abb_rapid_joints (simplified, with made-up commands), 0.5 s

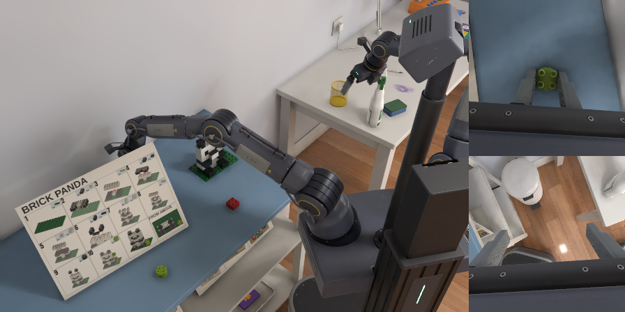R joints -11 21 16 96 -32 53 20, 509 -82 219, 37 13 -92, 33 -95 -1, 110. L joints 42 56 -26 36 -12 61 62, 409 778 22, -13 38 -91, 95 32 0, 30. Torso joints 413. Base. Camera -792 570 1193, 72 -11 -68, -18 -98 -3
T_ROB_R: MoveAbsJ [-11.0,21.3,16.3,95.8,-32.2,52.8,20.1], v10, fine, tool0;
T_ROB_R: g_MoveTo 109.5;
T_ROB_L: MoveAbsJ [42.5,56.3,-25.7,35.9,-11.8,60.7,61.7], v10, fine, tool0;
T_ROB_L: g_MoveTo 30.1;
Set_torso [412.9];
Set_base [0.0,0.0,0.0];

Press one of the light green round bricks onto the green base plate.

T_ROB_L: MoveAbsJ [41.2,53.9,-26.1,37.9,-12.1,61.3,61.7], v40, fine, tool0;
T_ROB_L: g_MoveTo 0.0;
Set_base [0.0,-0.1,0.0];
